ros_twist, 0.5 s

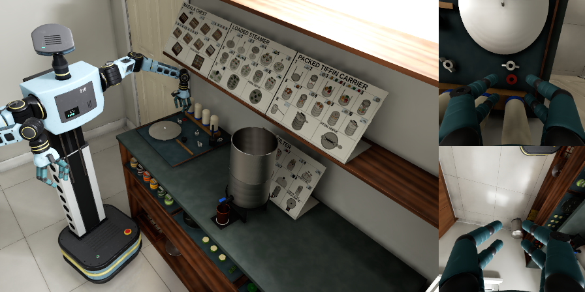R 383 -308 358, 29 0 -96, 0 100 0, 30, tips 18 -23 131, 19 23 131, -19 23 131, -19 -24 131. L 145 682 113, -1 -10 -100, -99 16 0, 43, tips 18 30 131, 19 -30 131, -19 -29 131, -19 30 131. Base. Camera 1423 -740 1317, -44 65 -62, 80 59 5

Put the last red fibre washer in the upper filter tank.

right_twist: {linear: {x: 0.000, y: 0.000, z: 0.000}, angular: {x: 0.00, y: 0.00, z: 0.00}}
right_gripper: {position: 0.030}
right_thumb: {thumb_x: 0.000, thumb_y: 0.000, thumb_z: 0.000}
right_index: {index_x: 0.000, index_y: 0.000, index_z: 0.000}
right_middle: {middle_x: 0.000, middle_y: 0.000, middle_z: 0.000}
right_ring: {ring_x: 0.000, ring_y: 0.000, ring_z: 0.000}
left_twist: {linear: {x: 0.001, y: -0.002, z: -0.129}, angular: {x: 0.00, y: 0.00, z: 0.00}}
left_gripper: {position: 0.043}
left_thumb: {thumb_x: 0.000, thumb_y: 0.000, thumb_z: 0.000}
left_index: {index_x: 0.000, index_y: 0.000, index_z: 0.000}
left_middle: {middle_x: 0.000, middle_y: 0.000, middle_z: 0.000}
left_ring: {ring_x: 0.000, ring_y: 0.000, ring_z: 0.000}
cmd_vel: {linear: {x: 0.000, y: 0.000}, angular: {z: 0.000}}
